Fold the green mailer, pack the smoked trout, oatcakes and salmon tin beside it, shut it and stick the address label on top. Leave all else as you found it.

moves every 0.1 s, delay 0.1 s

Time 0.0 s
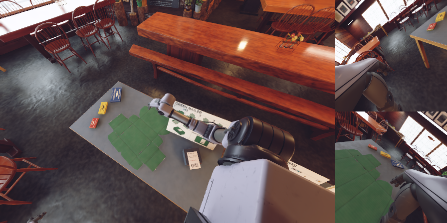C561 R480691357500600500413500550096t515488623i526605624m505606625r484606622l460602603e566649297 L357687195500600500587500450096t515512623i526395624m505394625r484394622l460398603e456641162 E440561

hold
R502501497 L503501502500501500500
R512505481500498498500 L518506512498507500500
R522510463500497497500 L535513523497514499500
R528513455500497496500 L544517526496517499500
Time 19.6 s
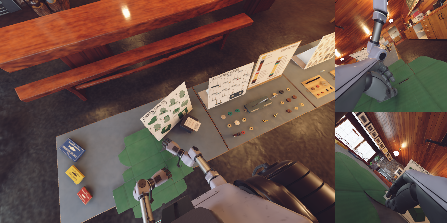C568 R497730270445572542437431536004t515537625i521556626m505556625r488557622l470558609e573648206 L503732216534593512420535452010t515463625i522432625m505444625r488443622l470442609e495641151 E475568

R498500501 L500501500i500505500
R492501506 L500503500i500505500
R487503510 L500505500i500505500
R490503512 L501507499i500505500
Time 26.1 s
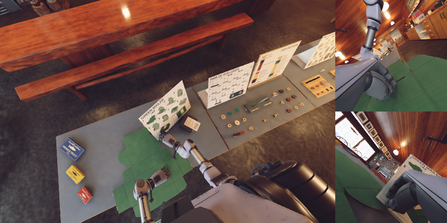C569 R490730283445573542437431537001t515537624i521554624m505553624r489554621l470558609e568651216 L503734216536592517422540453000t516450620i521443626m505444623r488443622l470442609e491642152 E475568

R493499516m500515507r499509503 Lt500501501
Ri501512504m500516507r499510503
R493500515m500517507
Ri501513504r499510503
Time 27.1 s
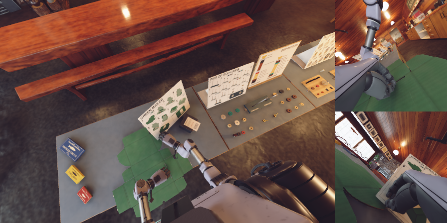C569 R491730283445573542437431537006t515537624i521559626m505558626r488560623l470558609e568651216 L503734217536592518421540453000t515449620i521442625m505444623r488442622l470442609e491642152 E475568

R508485486i500498499m500509503r500496499 L495474500500500499500t500530504m500486501r499490500
R520477498497503499500i499491498m500494499r501493498 L481470506504500494500r499492500l498492500
R527470516496506498500i499490498m500487496r501493497 L465471512508499489500t500506500i500497500
R528467524495507498500i499493498m500486495 L456471516509498487500t499500500
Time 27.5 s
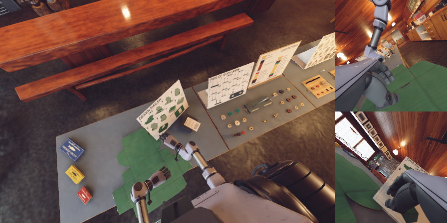C569 R495724280447574541437433539015t515537624i522564627m505571631r488561623l470558609e571648206 L499725217539590520423544453035t515479624i523429625m505428625r487430622l467429609e490640147 E475568

R529467524495508497500 L455471515509498486500t500498500
R529467524495508497500 L458472515509499486500
R529466525495509497500 L457472515510499486500
R529467526495510496500 L457473516510498487500
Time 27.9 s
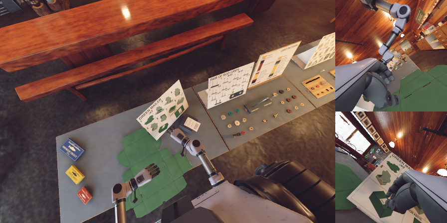C569 R508709291454579540440439551004t515537624i521557625m505557626r488557621l470558609e576645198 L481712224555577531435564459036t515479624i523428625m505428625r487427622l466427609e464642144 E475568

R529467525495511496500 L457472515509498486500
R527467525495511496500 L458472515509498486500
R527467526494512496500 L459473515509498487500
R527466527494513495500 L458472516510498486500
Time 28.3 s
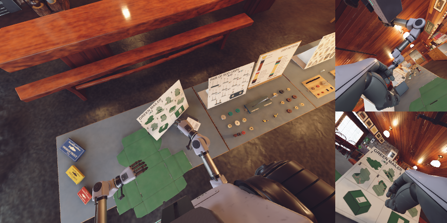C569 R521695302463584539445446564004t515537624i521557625m505557626r488557621l470558609e576644194 L464699231568560542450580467036t515479624i523428625m505428625r487427622l466427609e444641148 E475568

R525466526494514494500 L459473516510499486500
R524466525494515494500 L459473515509499487500
R523466524494516494500 L462475514508498488500
R522467522494517494500 L477485509505499492500
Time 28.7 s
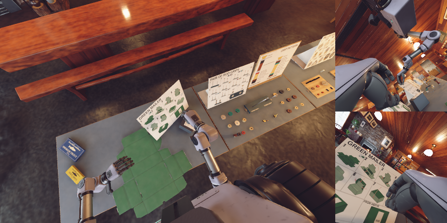C568 R533680313477590537456457579004t515537624i521557625m505557626r488557621l470558609e575646198 L446687238577539551468592478036t515479624i523428625m505428625r487427622l466427609e431641158 E475568

R521468519495517494500 L494495503
R522467515496517494500
R522467512496517494500
R524463510497517495500
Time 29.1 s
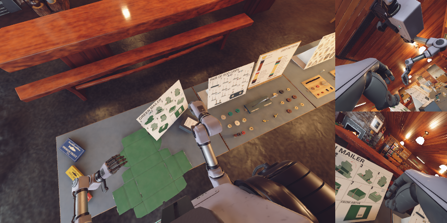C568 R542667320491594534471465589004t515537624i521557625m505557626r488557621l470558609e571649207 L440682240579532553474595482036t515479624i523428625m505428625r487427622l466427609e428640162 E475568

R523465508498515496500
R515478504499509497500
R505494501
hold
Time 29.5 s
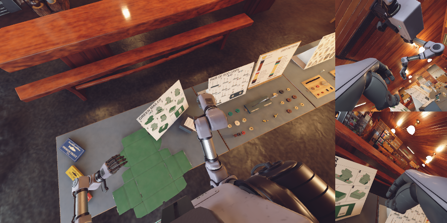C568 R552651324504595531491469595004t515537624i521557625m505557626r488557621l470558609e568651216 L440682240579531553474595482036t515479624i523428625m505428625r487427622l466427609e428640162 E475568

hold
hold
hold
B499498504
B496492515
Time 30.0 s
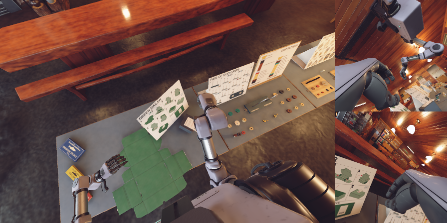C568 R552651324505595531491469595004t515537624i521557625m505557626r488557621l470558609e568651217 L440682240579531553474595482036t515479624i523428625m505428625r487427622l466427609e428640162 E475568

B493485530
B490477544
B488471555
B486466564
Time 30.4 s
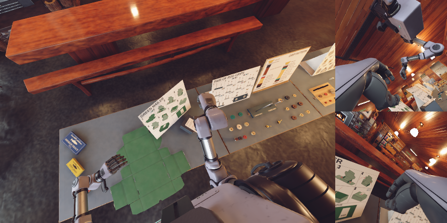C569 R552652324505595531491469595004t515537624i521557625m505557626r488557621l470558609e568651217 L440682240579532553474595482036t515479624i523428625m505428625r487427622l466427609e428640162 E475568

B484463571
B484463572
B485463571
B486466566
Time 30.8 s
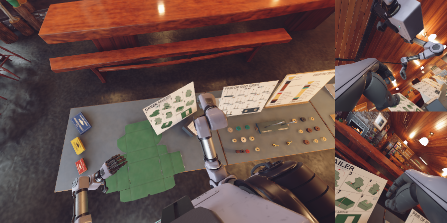C569 R552652324505595531491470595004t515537624i521557625m505557626r488557621l470558609e568651217 L440682240579532553474595482036t515479624i523428625m505428625r487427622l466427609e428640162 E475568

L500500501501500500500 B487469559
B489475549
B492482535
B496490521
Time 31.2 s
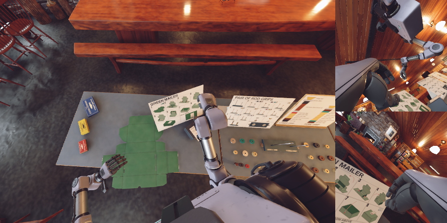C569 R553652324505595531491470595004t515537624i521557625m505557626r488557621l470558609e567651217 L440682240579531553474595482036t515479624i523428625m505428625r487427622l466427609e428640162 E475568

B498496510
B496497510
B489492523
B482486538
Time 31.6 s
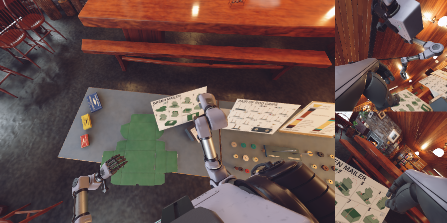C568 R552652324505595531491469595004t515537624i521557625m505557626r488557621l470558609e568651216 L440682240579531553474595482036t515479624i523428625m505428625r487427622l466427609e428641162 E475568

B477482551
B473478561
B470476568
B468474572
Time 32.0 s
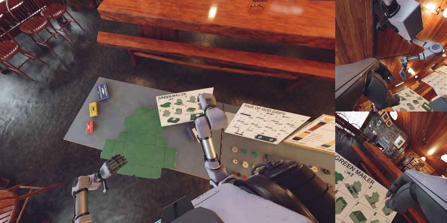C568 R552652324505595531491470595004t515537624i521557625m505557626r488557621l470558609e568651217 L440682240579531553474595482036t515479624i523428625m505428625r487427622l466427609e428641162 E475568

B468474573
B469475569
B472477563
B477481552
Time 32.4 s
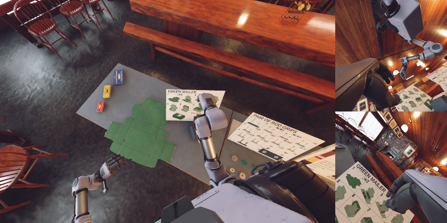C568 R552652324505595531491470595004t515537624i521557625m505557626r488557621l470558609e568651217 L440682240579531553474595482036t515479624i523428625m505428625r487427622l466427609e428640162 E475568

B482486541
B488491527
B495496512
hold
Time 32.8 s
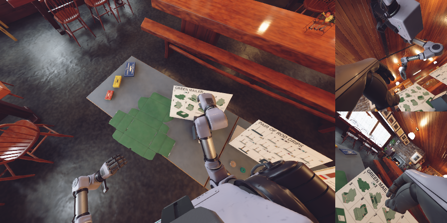C569 R553652324505595531491470595004t515537624i521557625m505557626r488557621l470558609e568651217 L440682240578531553474595482036t515479624i523428625m505428625r487427622l466427609e428640162 E475568

hold
hold
hold
hold
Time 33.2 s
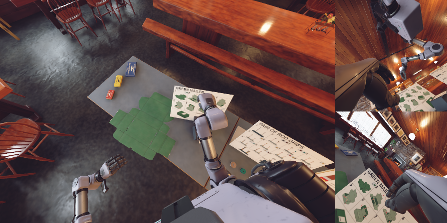C568 R552652324505595531491469595004t515537624i521557625m505557626r488557621l470558609e568651217 L440682240579531553474595482036t515479624i523428625m505428625r487427622l466427609e428641162 E475568

hold
R500501500 L500501500
R500504500e500504500 L500504500e500504500
R500509500e500510500 L500509500e500510499
R500515500e500516500 L500515500e500515499
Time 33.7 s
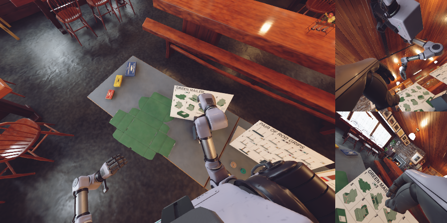C568 R552652324505595531491469595004t515537624i521557625m505557626r488557621l470558609e568651216 L440683240579531553474595482036t515479624i523428625m505428625r487427622l466427609e428640162 E475568

R500519500e500519500 L500520500e500519500
R500524500e501521498 L500524500e501522503
R500525500e502520498 L500525500e501522503
R500523500e501520498 L500523500e501521503
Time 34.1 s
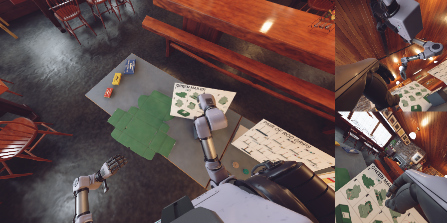C568 R552653324505595531491470595004t515537624i521557625m505557626r488557621l470558609e568650216 L440684240579531553474595482036t515479624i523428625m505428625r487427622l466427609e428640163 E475568

R500521500e501520499 L500521500e500520501
R500519500e500520501 L500519500e500520499
R500520500e500521501 L500520500e500520499
R500520500e500520500 L500520500e500520500
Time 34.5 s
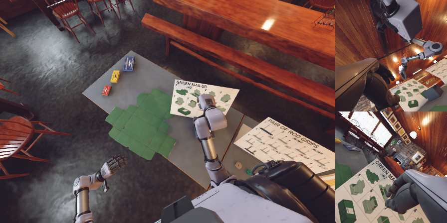C568 R552653324505595531491470595004t515537624i521557625m505557626r488557621l470558609e569650216 L440684240579531553474595482036t515479624i523428625m505428625r487427622l466427609e429640164 E475568

R500520500e500520500 L500520500e500520500
R500520500e500520500 L500520500e500520500
R500520500e500520500 L500520500e500520500
R500519500e499521501 L500519500e500520499
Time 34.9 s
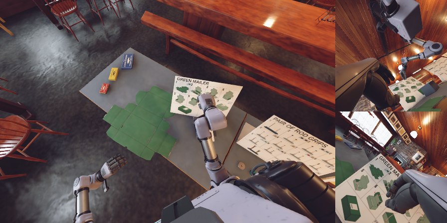C568 R552654324505595531491469595004t515537624i521557625m505557626r488557621l470558609e569650216 L440684240579531553474595482036t515479624i523428625m505428625r487427622l466427609e429640164 E475568

R500519500e499521501 L500519500e499520499
R500521500e500521500 L499521500e500521500
R500521500e500520500 L500521500e500520500
R500521500e500520500 L500521500e500521500
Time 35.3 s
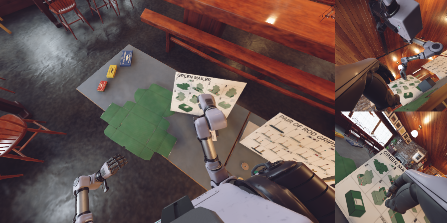C568 R552653324505595531491469595004t515537624i521557625m505557626r488557621l470558609e569651216 L440684240579531553474595482036t515479624i523428625m505428625r487427622l466427609e429641163 E475568

R500519500e500520500 L500519500e500520499
R500519500e500520500 L500519500e500520499
R500518500e499521501 L500518500e500520498
R500513500e497521504 L500514500e499518495
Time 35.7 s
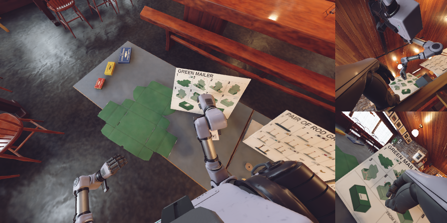C568 R552653324505595531491469595004t515537624i521557625m505557626r488557621l470558609e569650216 L440684240579531553474595482036t515479624i523428625m505428625r487427622l466427609e429640163 E475568

R500508500e498513503 L500508500e499511496
hold
R500501500
L500501500
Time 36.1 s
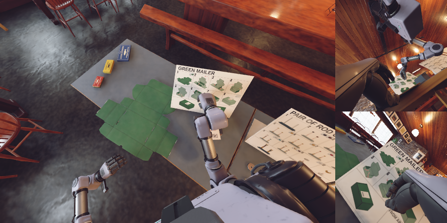C569 R552651324505595531491469595004t515537624i521557625m505557626r488557621l470558609e568651217 L440682240579531553474595482036t515479624i523428625m505428625r487427622l466427609e428640162 E475568

hold
hold
R500508503 L506505506500499500500
R500515506500499500500 L513509512500498500500
R501517507 L516509514500498500500
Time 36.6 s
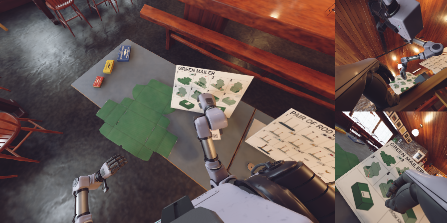C569 R552653324505595531491470595004t515537624i521557625m505557626r488557621l470558609e569651217 L441683241578531554474595482036t515479624i523428625m505428625r487427622l466427609e429641163 E475568

R501518507500499500500 L516508514
R501517509 L515506514500499500500
R502513511 L516503515
R501507507 L517501516
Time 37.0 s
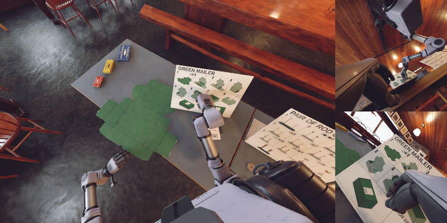C569 R553661328505595531490470595004t515537624i521557625m505557626r488557621l470558609e574651218 L448686247577531556475595482036t515479624i523428625m505428625r487427622l466427609e435645167 E475568

L515501514
L508500507
L503500502
R500500500
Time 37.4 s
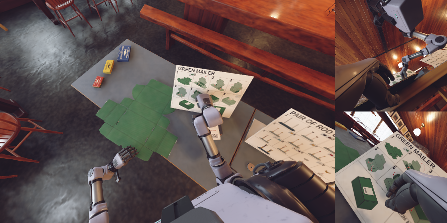C568 R553662329504595531490470595004t515537624i521557625m505557626r488557621l470558609e576651219 L454687253577531556475595482036t515479624i523428625m505428625r487427622l466427609e439647169 E475568

hold
Lt500499500i500502500m500502500r500502500l500502500
R500501501 Lt500496500i500505500m500505500r500505500l501505500
R500502503 Lm500505500
R501504503 Lt500496500i500505500m500505500r500505500l501505500
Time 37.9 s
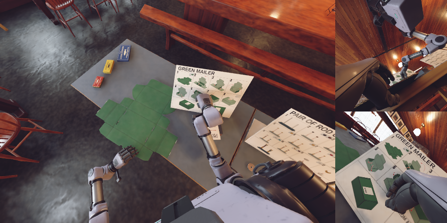C568 R553663330504595531490470595004t515537624i521557625m505556626r488557621l470558609e576651219 L454687253577531556475595482033t515478624i523430625m505429625r487429622l467429609e439647169 E475568

R501506503 Lt500497500i500505500m500505500r500505500l501505500
R501507503 Lt500497500i500505500m500505500r500505500l501505500
R501507504 Lt500497500i500505500m500505500r500505500l501505500
R501506504500499500500m500502501 Lt500496500i500505500m500505500r500505500l501505500
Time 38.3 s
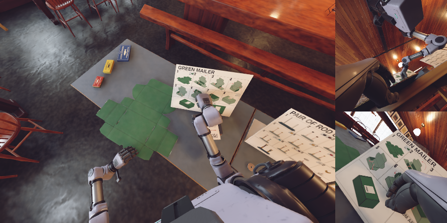C569 R553664331504595531490469595003t515537624i521557625m505555625r488557621l470558609e577651220 L454687253577531556475595482024t515474624i522435625m505435625r488434622l468434609e439647169 E475568

R500504503 Lt500496500i500505500m500505500r500505500l501505500
R500504501m500503501 Lt500496500i499505500m500505500r500505500l501505500
R500504501 Lt500496500i499506500m500505500r500505500l501505500
Rm500504501 Lt500496500i499506500m500506500r500505500l501505500
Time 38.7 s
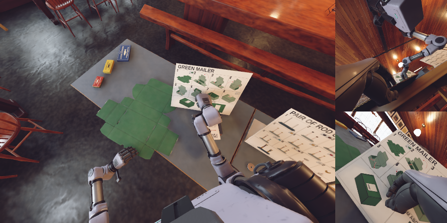C569 R553666332504595532489469594003t515537624i521557625m505555625r488557621l470558609e578651220 L454687253577531556475595482012t515469624i521442626m505442626r488441622l469441609e439647169 E475568

L500500501t500496500i499506500m500506500r500505500l501505500
Rr500500501 Lt500496500i500502499r500505500l501504500
Rm500505502 Lt500496500m500500499
Rm500506502 Lt500494498i500506498m500503498r500504500l500502500
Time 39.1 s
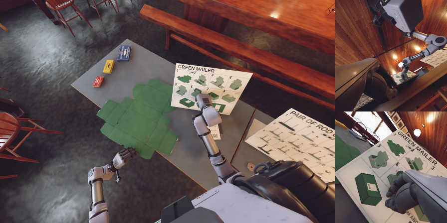C569 R553666332504595532489469594003t515537624i521557625m505554624r488557621l470558609e578651220 L454687253577531556475595482003t515465624i521447626m505447626r489447622l471447609e439647169 E475568

Lt502479491i499514495m500508496r500505500l501504500
L500500501t504466482i498522491m500512494r500506497
Rm500506503 L500501502t505462479i498523489m500513494r501508496
Rm500507503 Lr501508496
